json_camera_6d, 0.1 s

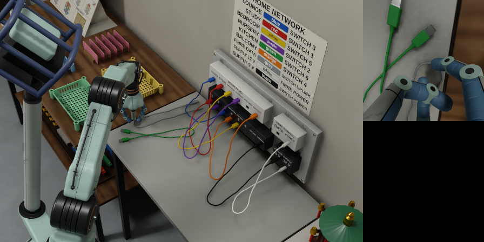R -194 1 2041, 0 77 64, -11 -63 77, 31, tips 0 28 102, 18 10 146, -19 10 146. Base. Camera 1465, 1 -72 -70
{"arm": {"position": [-0.194, 0.001, 2.041], "rotation": [-0.994, 0.070, -0.079, -0.106, -0.633, 0.767], "gripper": 0.031, "thumb": [0.000, 0.028, 0.102], "index": [0.018, 0.010, 0.146], "middle": [-0.019, 0.010, 0.146]}, "base": [0.000, 0.000, 0.000]}

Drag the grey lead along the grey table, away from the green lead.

{"arm": {"position": [-0.194, 0.002, 2.043], "rotation": [-0.965, 0.178, -0.190, -0.260, -0.614, 0.745], "gripper": 0.032, "thumb": [0.000, 0.028, 0.102], "index": [0.018, 0.011, 0.146], "middle": [-0.019, 0.010, 0.146]}, "base": [0.000, 0.000, 0.000]}
